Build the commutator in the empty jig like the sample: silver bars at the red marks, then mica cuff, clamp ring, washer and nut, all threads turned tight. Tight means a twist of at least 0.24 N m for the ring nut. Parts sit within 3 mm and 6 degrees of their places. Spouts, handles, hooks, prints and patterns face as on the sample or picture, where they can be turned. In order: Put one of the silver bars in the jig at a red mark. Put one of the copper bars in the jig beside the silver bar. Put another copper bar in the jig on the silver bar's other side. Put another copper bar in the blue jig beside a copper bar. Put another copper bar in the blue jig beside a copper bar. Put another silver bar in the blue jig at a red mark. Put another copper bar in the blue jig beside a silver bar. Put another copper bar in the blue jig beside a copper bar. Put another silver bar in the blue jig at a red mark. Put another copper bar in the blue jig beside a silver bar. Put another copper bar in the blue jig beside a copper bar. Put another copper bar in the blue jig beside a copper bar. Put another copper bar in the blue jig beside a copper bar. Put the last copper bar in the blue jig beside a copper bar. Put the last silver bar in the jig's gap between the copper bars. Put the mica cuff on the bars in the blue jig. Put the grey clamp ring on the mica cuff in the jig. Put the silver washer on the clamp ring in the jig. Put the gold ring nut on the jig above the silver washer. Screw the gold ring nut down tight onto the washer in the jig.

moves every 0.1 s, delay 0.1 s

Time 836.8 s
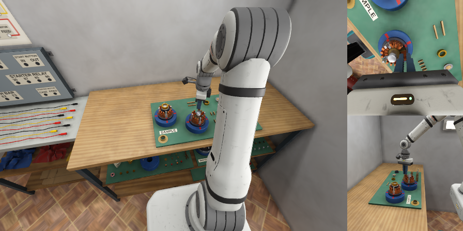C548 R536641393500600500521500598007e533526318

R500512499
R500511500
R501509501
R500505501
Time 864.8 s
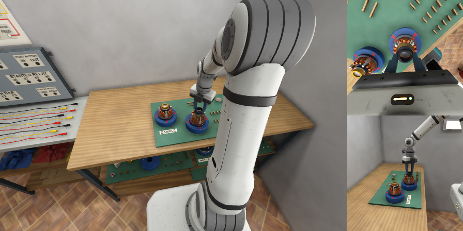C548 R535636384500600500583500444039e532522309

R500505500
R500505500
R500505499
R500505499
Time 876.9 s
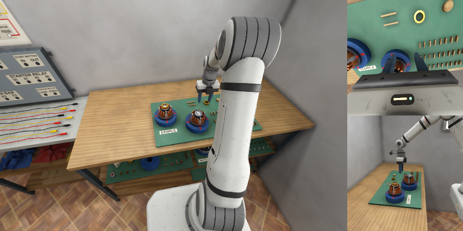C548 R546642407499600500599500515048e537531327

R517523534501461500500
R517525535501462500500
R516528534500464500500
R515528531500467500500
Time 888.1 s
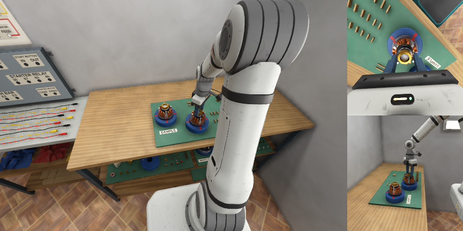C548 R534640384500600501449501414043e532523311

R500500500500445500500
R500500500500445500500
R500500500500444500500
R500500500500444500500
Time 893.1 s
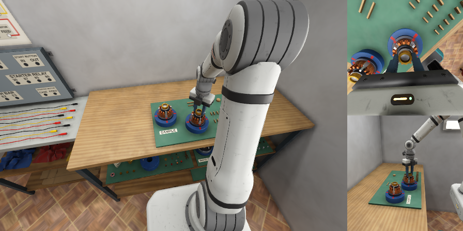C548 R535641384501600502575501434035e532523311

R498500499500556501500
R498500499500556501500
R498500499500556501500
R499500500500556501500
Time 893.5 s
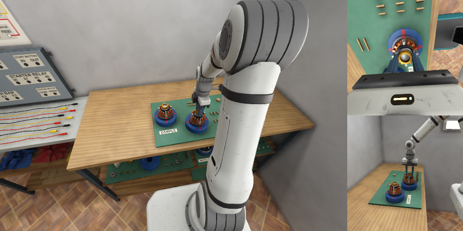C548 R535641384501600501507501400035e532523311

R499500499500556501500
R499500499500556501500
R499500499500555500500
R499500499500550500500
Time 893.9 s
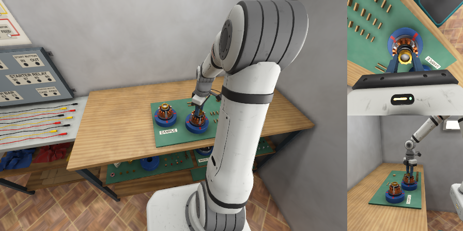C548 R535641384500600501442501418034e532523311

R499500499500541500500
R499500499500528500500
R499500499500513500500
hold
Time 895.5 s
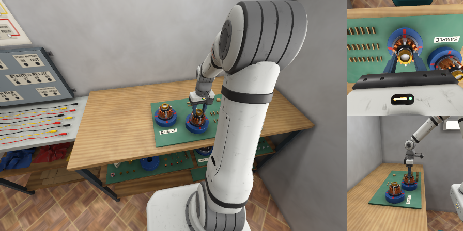C548 R535641384500600501403501476043e532523311

R499500499500463500500
R500500500500452500500
R500500500500446500500
R500500500500445500500
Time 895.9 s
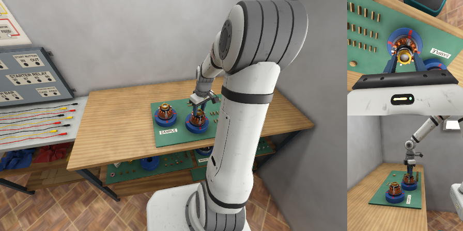C548 R534641384500600501424501435043e532523311

R500499500500445500500
R500500500500445500500
R500500500500444500500
R500500500500444500500
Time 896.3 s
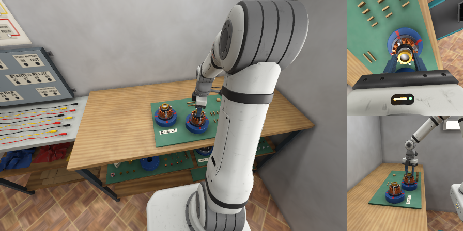C548 R534641384500600501481501402043e532523311

R500499500500444500500
R500500500500444500500
R500500500500444500500
R500500500500445499500
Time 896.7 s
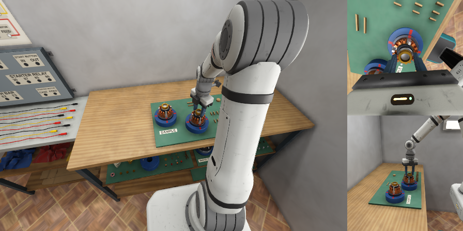C548 R534641384500600501556501417043e532523311

R500500500500445499500
R500500500500444500500
R500500500500444500500
R501499500500444500500
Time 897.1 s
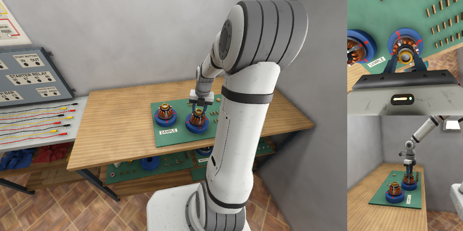C548 R534641384500600501598500481043e532523311

R500499499500444499500
R500500500500445499500
R500500500500445500500
R500500500500444500500
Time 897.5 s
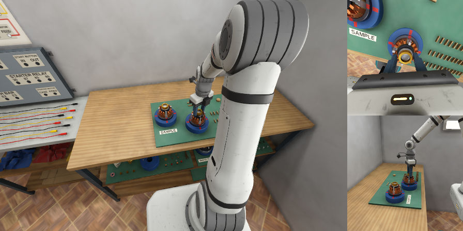C548 R534641384500600501583499556043e532523311

R500500500500444500500
R500500500500444499500
R500500500500444499500
R500500500500445500500
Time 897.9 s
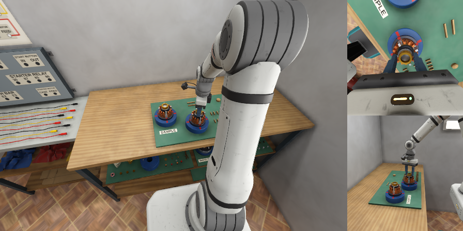C548 R535641384500600501510499600043e532523311

R500500499500453500500
R500500500500463500500
R500499500500477500500
hold
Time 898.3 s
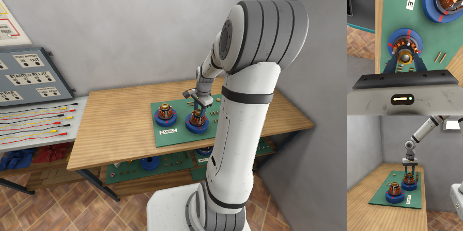C548 R534641384500600501446499584043e532523311

R500500500500498500500
hold
R500500500500500500460
R500500500500500500460
R500499500500500500460
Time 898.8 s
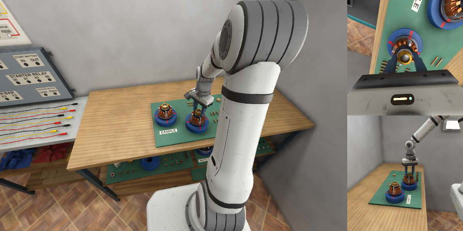C548 R534641384500600501439499579043e532523311

R500500500500500500460
R500500500500500500490
R500499500500500500490
R500500500500501500490
R500500500500510500500
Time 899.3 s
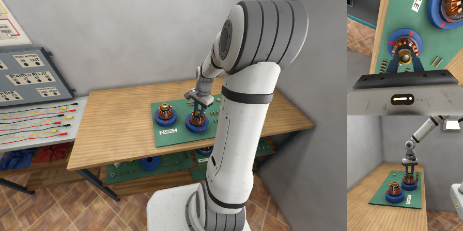C548 R534641384500600501439499579034e532523311

R500500500500522500500
R500500500500537500500
R500500500500548500500
R500500500500554500500
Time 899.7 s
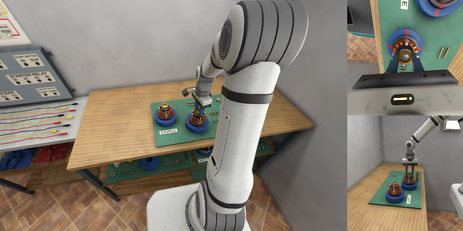C548 R534641384500600501472499596034e532523311

R500500500500555500500
R500500499500555500500
R500500499500556500500
R500500499500556500500
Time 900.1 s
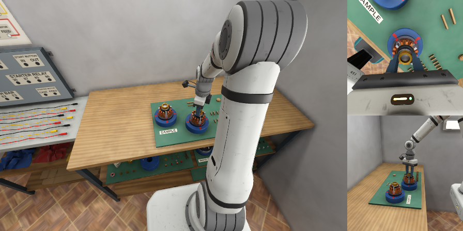C548 R534641384500600501538499593034e532523311

R500500499500556500500
R500500499500556500500
R500500499500556500500
R500500498500556500500
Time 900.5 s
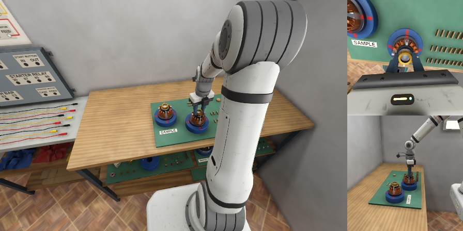C548 R535641384500600501596499529034e532523311

R499500498501556500500
R499500498500555500500
R499500498500555501500
R499500498500556501500
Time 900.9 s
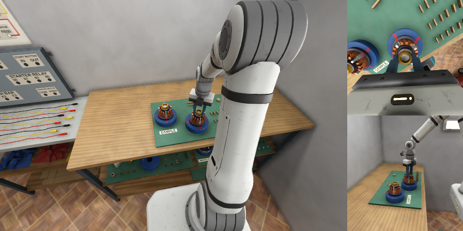C548 R535641384501600502593500462034e532523311

R499500498500556501500
R498500499500556501500
R498500499500556501500
R498500499501556501500
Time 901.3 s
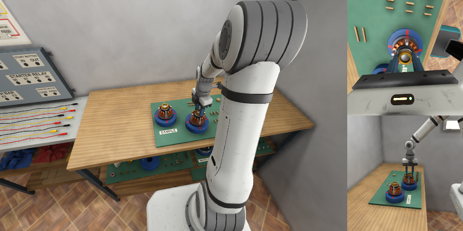C548 R535641384501600501530501405034e532523311

R498500499501555501500
R498500499501555501500
R498500500501556501500
R498500500501556501500
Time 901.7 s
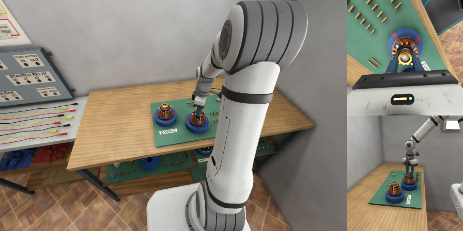C548 R535641384500600501454501411034e532523311

R498500500500555500500
R498500500500548500500
R499500500500538500500
R499500500501523500500
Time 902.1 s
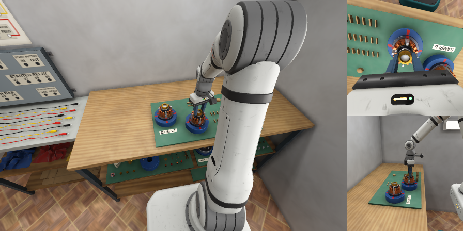C548 R535641384500600501407501463034e532523311

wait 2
R499500500500500500500
hold
R499500500500500500510
R499500500500500500509
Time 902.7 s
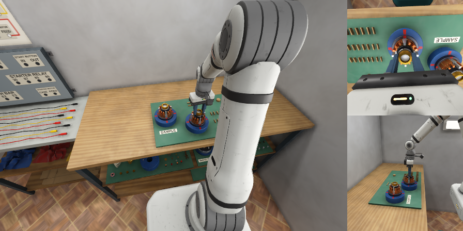C548 R535641384500600501403501476034e532523311

hold
hold
R500499500500498500500
R500499500500490500500
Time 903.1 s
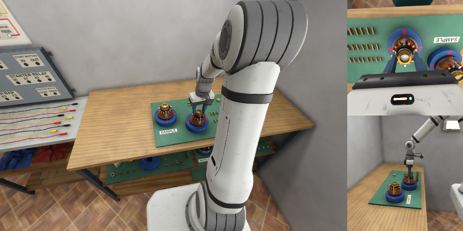C548 R534641384500600501403501476043e532523311

R500499500500478500500
R500500500500464500500
R500500500500452500500
R500500500500446500500
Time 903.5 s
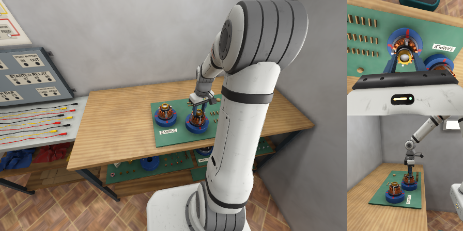C548 R534641384500600501413501450043e532523311

R500500500500445500500
R500500500500445500500
R500500500500444500500
R500500500500444500500
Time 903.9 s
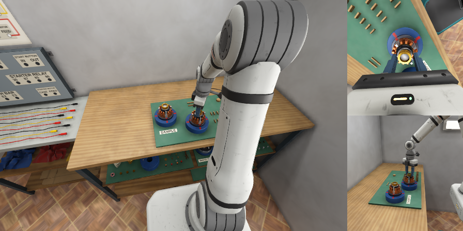C548 R534641384500600501463501407043e532523311

R500500500500444500500
R500500500500445499500
R500500500500445499500
R500499500500444500500
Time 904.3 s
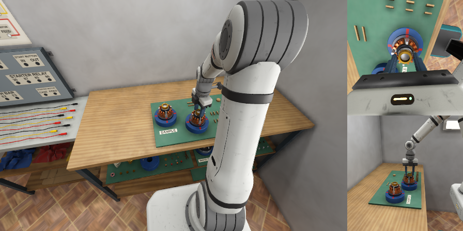C548 R534641384500600501548501412043e532523311

R500499500500444500500
R501500500500445500500
R500500500500445499500
R500500500500444499500
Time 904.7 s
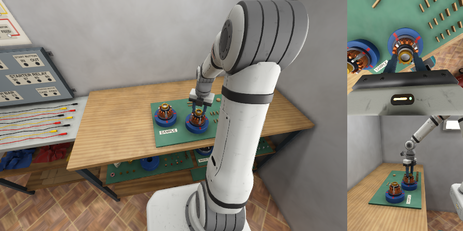C548 R534641384500600502596501471043e532523311

R500500500500444500500
R500500500499444500500
R500500500500445500500
R500500500500445499500
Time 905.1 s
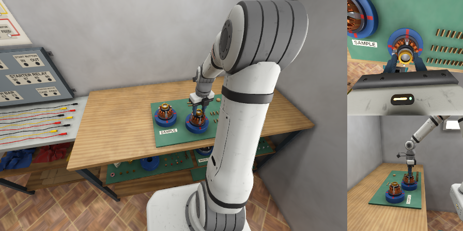C548 R535641384500600501588500547043e532523311

R500499499500445499500
R500499500500444500500
R500500500500444500500
R500500500500444500500
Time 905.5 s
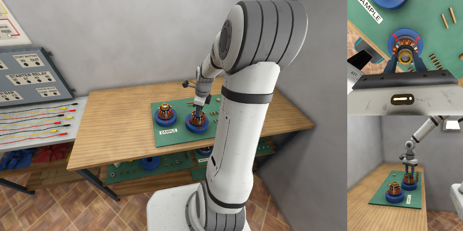C548 R534641384500600501530499595043e532523311

R500500500500445500500
R500500500500452500500
R500500500500463500500
R500500500500478500500
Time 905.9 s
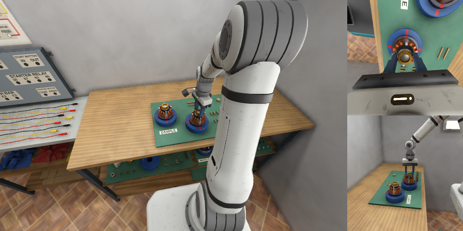C548 R535641384500600501457499590043e532523311

R500500500500491500500
hold
hold
R500499500500500500460
R500499500500500500460
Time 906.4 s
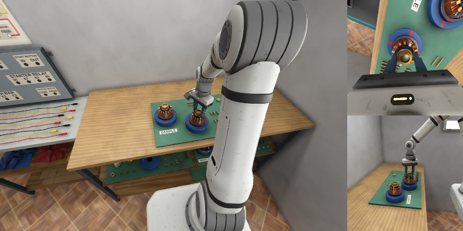C548 R534641384500600501440499580043e532523311

R500499500500500500460
R500500500500500500464
hold
hold
R500500500500504500500
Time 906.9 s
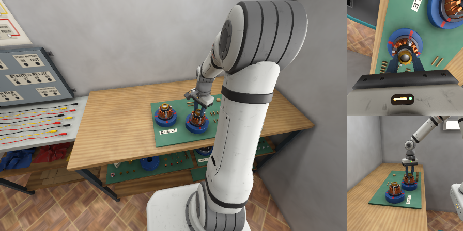C548 R535641384500600501440499580035e532523311

R500500500500515500500
R500500500500529500500
R500500500500543500500
R500500500500551500500
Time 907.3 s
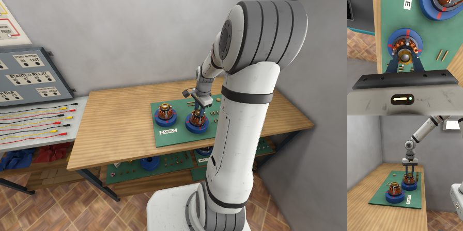C548 R535641384500600501457499590035e532523311

R500500500500555500500
R500500500500556500500
R500500499500556500500
R500500499500556500500
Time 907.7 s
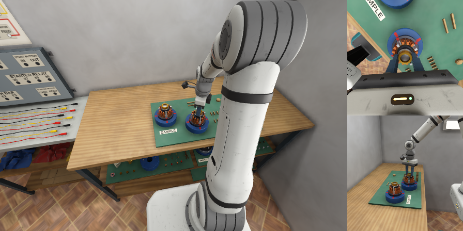C548 R535641384500600501530499596035e532523311

R500500499500556500500
R500500499500555500500
R500500499500555500500
R500500499500556500500
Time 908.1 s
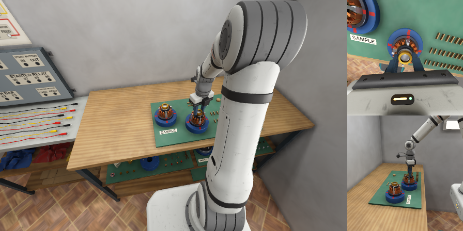C548 R535641384500600501592499539035e532523311

R499500499500556500500
R499500499500556500500
R499500499500556500500
R499500499500556500500
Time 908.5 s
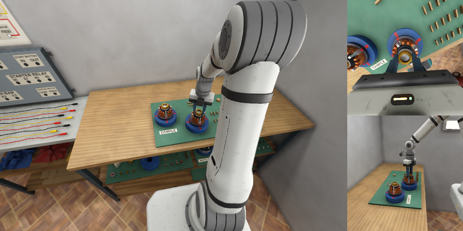C548 R535641384500600501592500462035e532523311

R499500499500555500500
R499500499500555500500
R499500499501556500500
R499500499501556500500
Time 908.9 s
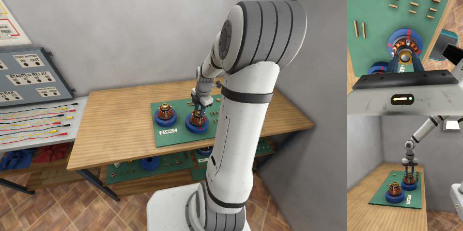C548 R535641384501600501539501408035e532523312

R498500499501555501500
R498500499501555501500
R498500500501556501500
R498500500500556501500
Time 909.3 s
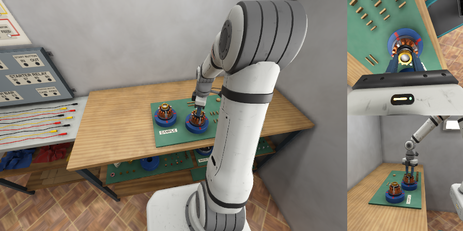C548 R535641384500600501463501407035e532523311

R499500500500556500500
R499500500500552500500
R499500500501543500500
R499500500501530500500
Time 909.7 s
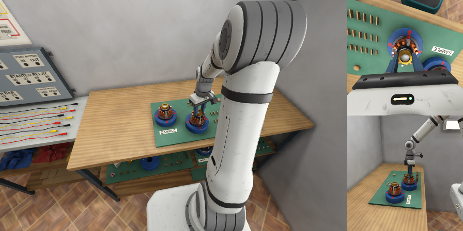C548 R535641384500600501410501457035e532523312

R499500500501516500500
hold
hold
R499500500500499500510
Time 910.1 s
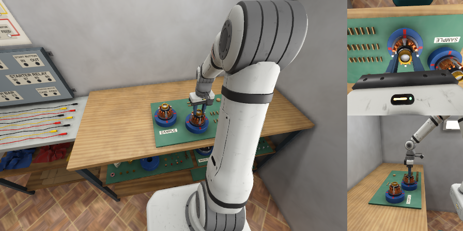C548 R535641384500600501403501476035e532523311

R499500500500499500508
hold
hold
hold
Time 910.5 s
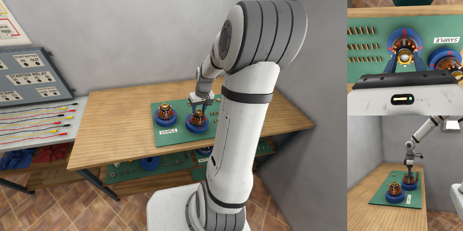C548 R534641384500600501403501476043e532523311

R500500500500491500500
R500500500500478500500
R500500500500463500500
R500500500500452500500
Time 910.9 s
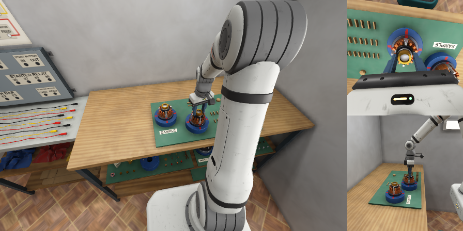C548 R534641384500600501410501457043e532523311

R500499500500447500500
R500499500500445500500
R500500500500445500500
R500500500500445500500
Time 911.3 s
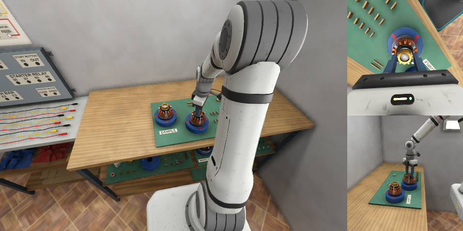C548 R534641384500600501463501407043e532523311

R500500500500445500500
R500500500500444500500
R500500500500444499500
R500500500500444499500
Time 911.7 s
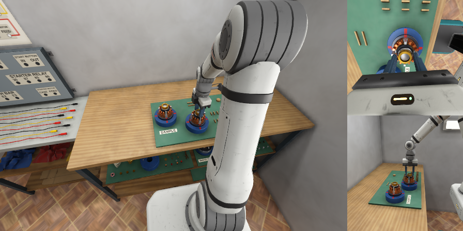C548 R534641384500600501529501404043e532523311

R500499500500445500500
R500500500500445500500
R501500500500445500500
R500500500500444499500
